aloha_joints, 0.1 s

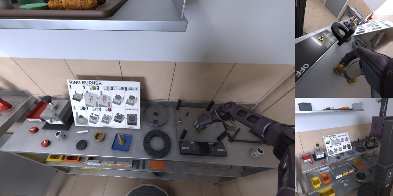R joints 60 53 -90 62 127 -61 -100, 469 -286 54, 0 -1 -100, 1 100 -1, 11, tips 13 26 104, 21 50 105, 5 49 105, -9 36 47, -18 35 43. Torso joints 807. Base. Camera 130 0 677, 67 4 -74, 5 -100 0
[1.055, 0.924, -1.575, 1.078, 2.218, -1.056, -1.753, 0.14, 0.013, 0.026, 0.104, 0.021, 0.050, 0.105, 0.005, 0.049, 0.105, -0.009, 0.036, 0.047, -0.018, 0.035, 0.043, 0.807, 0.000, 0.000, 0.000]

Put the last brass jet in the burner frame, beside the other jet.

[1.070, 1.078, -1.688, 1.378, 2.149, -0.574, -1.200, 0.00, 0.014, 0.039, 0.100, 0.019, 0.044, 0.103, 0.005, 0.044, 0.102, -0.009, 0.035, 0.047, -0.018, 0.035, 0.043, 0.807, 0.000, 0.000, 0.000]
